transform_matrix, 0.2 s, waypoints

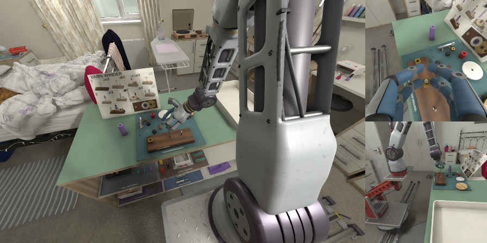R 698 136 953, 24 67 -70, 94 -34 0, 6, tips 18 -11 145, 18 10 144, -18 15 147, -18 -15 146. Base. Head -16 47. Camera 269 168 1420, 65 -18 -74, -27 -96 0
matrix: 0.235 0.942 0.240 0.698 0.665 -0.336 0.668 0.136 0.709 0.002 -0.705 0.953; gripper: 0.006; thumb: 0.018 -0.011 0.145; index: 0.018 0.010 0.144; middle: -0.018 0.015 0.147; ring: -0.018 -0.015 0.146
base: 0.000 0.000 0.000
head: -0.275 0.827

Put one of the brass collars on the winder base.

matrix: 0.207 0.942 0.264 0.697 0.591 -0.336 0.733 0.134 0.780 0.004 -0.626 0.918; gripper: 0.000; thumb: 0.018 0.005 0.137; index: 0.018 -0.012 0.132; middle: -0.018 -0.014 0.131; ring: -0.018 0.013 0.131
